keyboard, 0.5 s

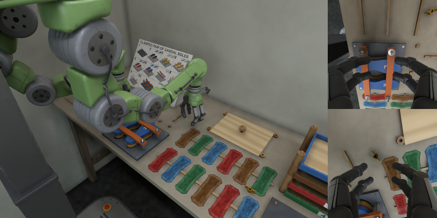R 124 637 804, 0 100 0, 55 0 -84, 55, tips 19 -40 147, 18 30 147, -18 29 147, -18 -30 147. L -205 590 833, -1 100 0, 67 0 75, 46, tips 19 31 131, 18 -31 130, -18 -30 130, -18 31 130. Base. Camera 709, -1 59 81, 100 1 0

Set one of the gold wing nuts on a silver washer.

R> d9 f23 w25 q29 x23 thumb 0 10 -1 index 0 -8 -2 middle 0 -7 -2 ring 0 8 -2
